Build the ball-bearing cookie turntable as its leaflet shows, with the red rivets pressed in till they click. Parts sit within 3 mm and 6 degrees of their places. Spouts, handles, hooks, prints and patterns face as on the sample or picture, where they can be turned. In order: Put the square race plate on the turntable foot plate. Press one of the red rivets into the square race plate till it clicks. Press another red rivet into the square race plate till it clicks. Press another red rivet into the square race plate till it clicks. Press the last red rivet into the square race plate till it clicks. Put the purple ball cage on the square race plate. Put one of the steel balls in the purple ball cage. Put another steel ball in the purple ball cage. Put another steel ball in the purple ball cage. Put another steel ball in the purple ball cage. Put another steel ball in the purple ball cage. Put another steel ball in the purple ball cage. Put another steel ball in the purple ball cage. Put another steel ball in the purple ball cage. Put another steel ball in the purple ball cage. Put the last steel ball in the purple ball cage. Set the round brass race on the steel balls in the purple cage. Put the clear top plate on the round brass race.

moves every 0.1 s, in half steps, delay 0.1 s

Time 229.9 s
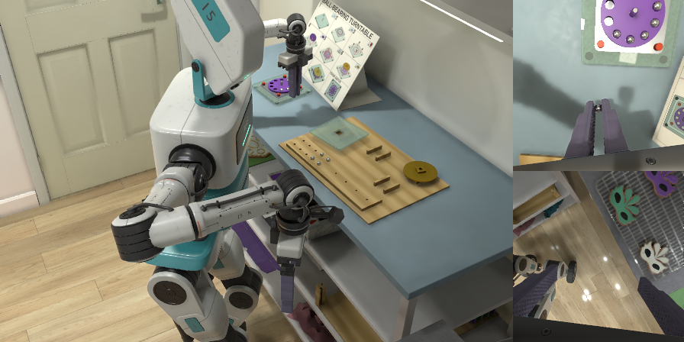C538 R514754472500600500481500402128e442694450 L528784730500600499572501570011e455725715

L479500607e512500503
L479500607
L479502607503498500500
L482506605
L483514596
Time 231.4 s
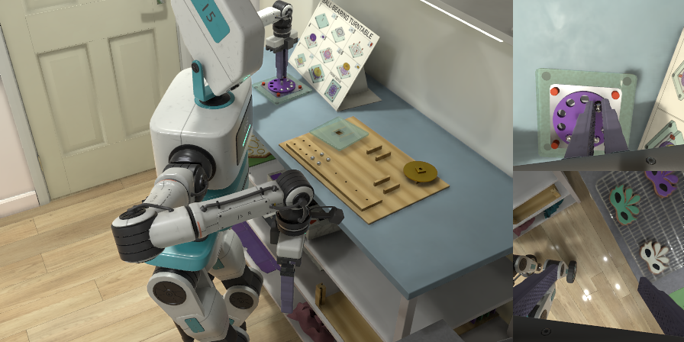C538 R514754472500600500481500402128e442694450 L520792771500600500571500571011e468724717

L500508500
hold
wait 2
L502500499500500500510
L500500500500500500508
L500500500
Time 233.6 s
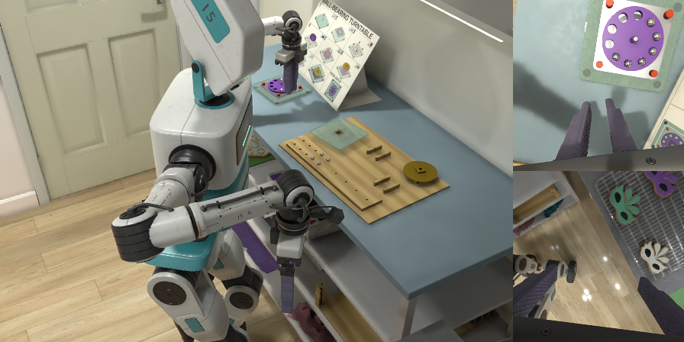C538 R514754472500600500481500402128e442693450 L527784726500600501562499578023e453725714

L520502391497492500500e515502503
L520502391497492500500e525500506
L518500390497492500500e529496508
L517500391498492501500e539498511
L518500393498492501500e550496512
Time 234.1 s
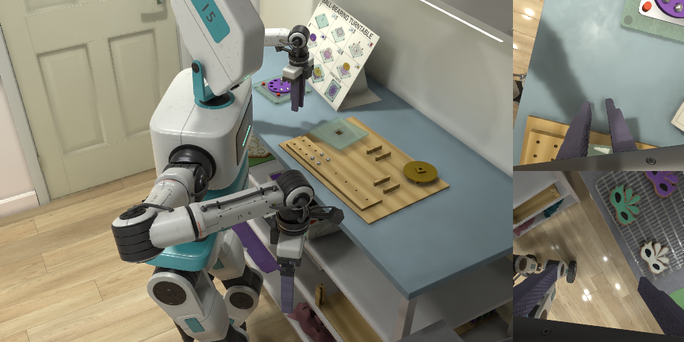C538 R514754472500600500481500402128e442694450 L532784697500600501556499583023e460725716

L518502393497494500500e559494510
L518500393497494500500e570492509
L518500393497492500500e585488505
L518500393497492500500e593490499
L516500394498492501500
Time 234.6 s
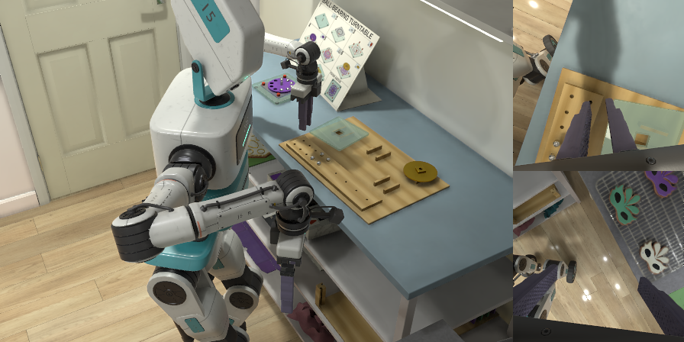C538 R514754472500600500481500402128e442694450 L536784667500600500551500586023e481723718

L518500395500492500500
L517504398499492498500
L514512416497492500500
L510522444
L506520472
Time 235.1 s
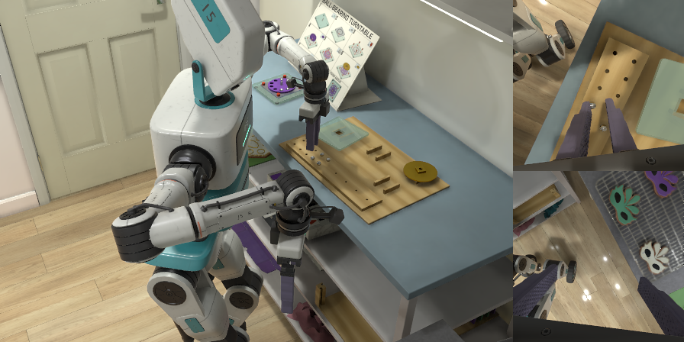C538 R514754472500600500481500402128e442694450 L540787643500600500545500589023e508721711

L503510490
hold
hold
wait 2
L498508501
L497516500
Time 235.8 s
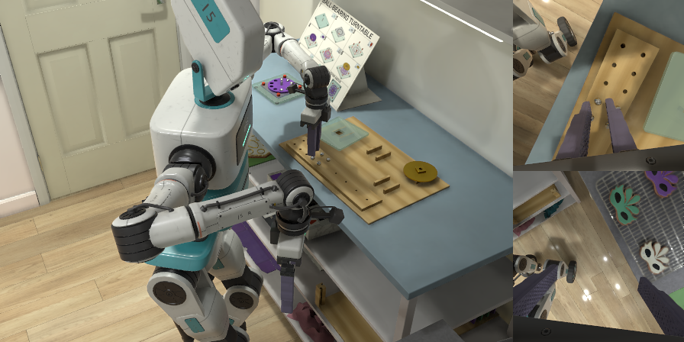C538 R514754472500600500481500402128e442694450 L540788642500600500545500589023e509721711

L497518500
L498516501
L498516501
L498518501
L500512500
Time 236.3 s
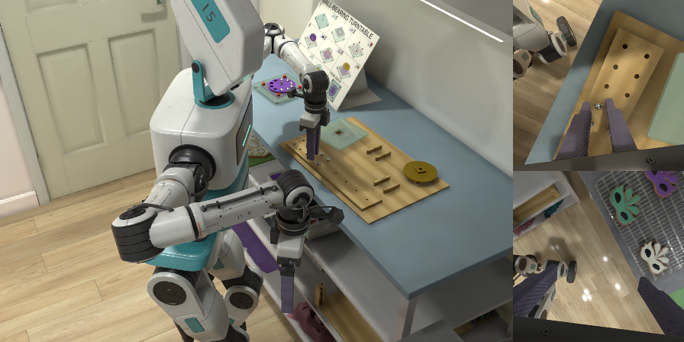C538 R514754472500600500481500402128e442694450 L540793642500600500545500589023e508722711

L502506499
hold
hold
L500500500500500500477
hold
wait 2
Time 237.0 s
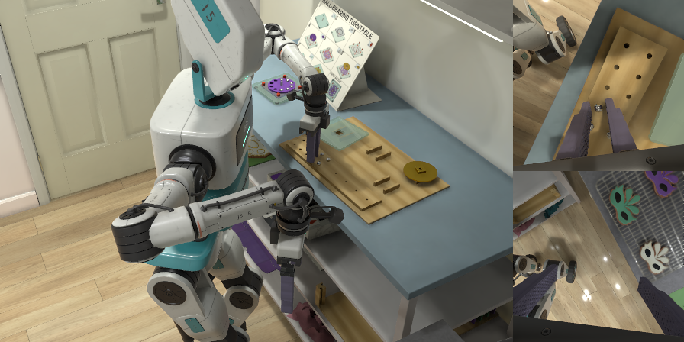C538 R514754472500600500481500402128e442694450 L540794642500600500545500589023e509722711

hold
hold
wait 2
L498480501
L499458508
L494450535500498500500
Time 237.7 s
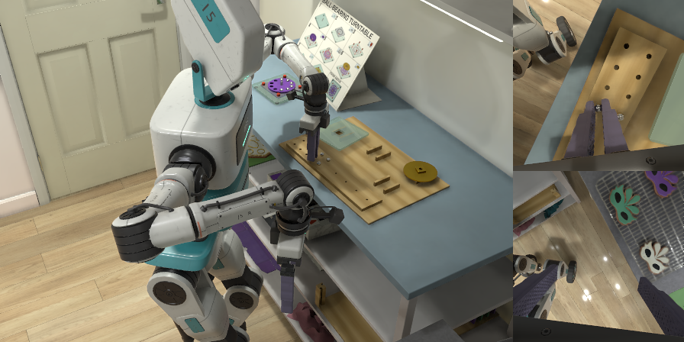C538 R514754472500600500481500402128e442694450 L540791643500600500545500589011e507721711

L487456568500496500500
L482474592500494500500
L482492605500492500500
Re500500500 L482500607503492500500e390516512
L482500607503492500500
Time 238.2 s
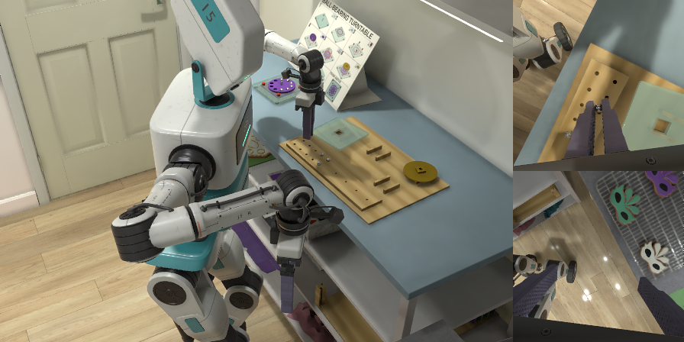C538 R514754472500600500481500402128e442694450 L536784664500600499540501592011e480723718

L482500607503492500500
L480500609501492502500
L481500606500492500500e430510488
L481502606502494499500e442512487
L479502607503494500500e453508488
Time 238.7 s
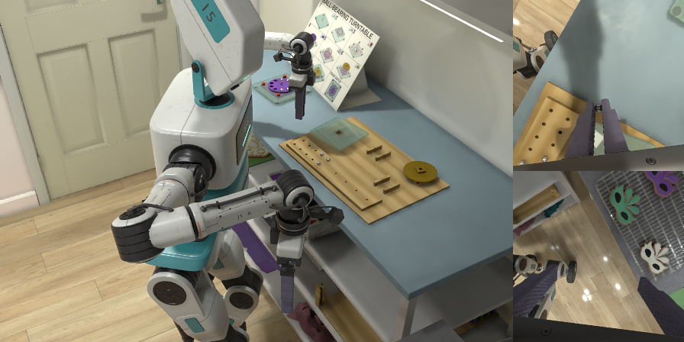C538 R514754472500600500481500402128e442694450 L531784693500600499533501594011e458726715

L478500608503492500500e461502489
L478498606503492500500e471498492
L478500606503492500500e480502493
L476500607503492500500e489502496
L476500607500492500500e493496498
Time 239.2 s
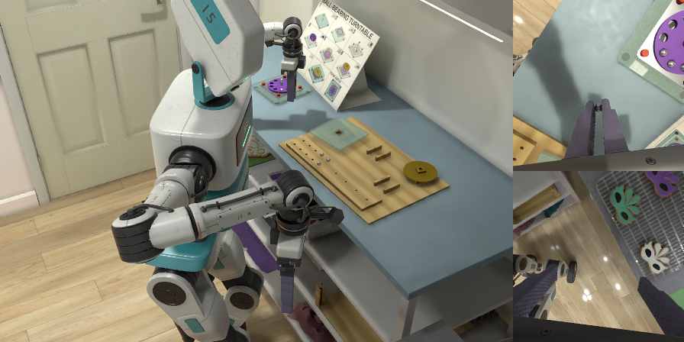C538 R514753472500600500481500402128e442693450 L525784723500600499527501596011e451726713

L475500605500492500500e504496502
L475500605503494500500e511496504
L475500605503494500500e518494507
L475500605503492500500e527494509
L478506603503492500500e532494508
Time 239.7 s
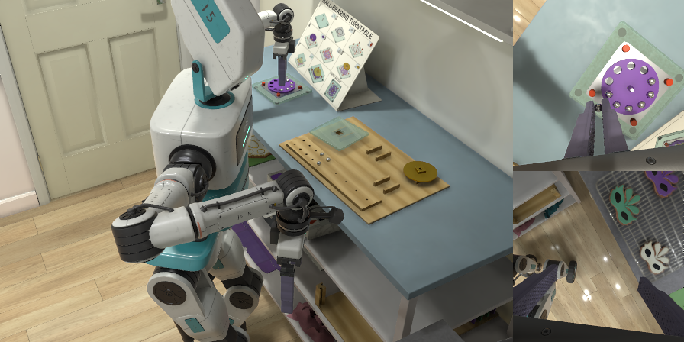C538 R514754472500600500481500402128e442694450 L518784752500600498520502598011e455725715

L481514593503492500500e537496509
L486526567
L494532538
L501522514
hold
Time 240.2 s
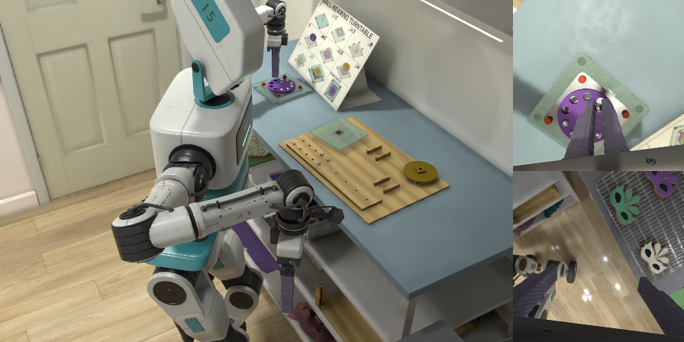C538 R514754472500600500481500402128e442694450 L514790770500600499515501599011e462725716

hold
hold
L500508500
L502516499
L502518499
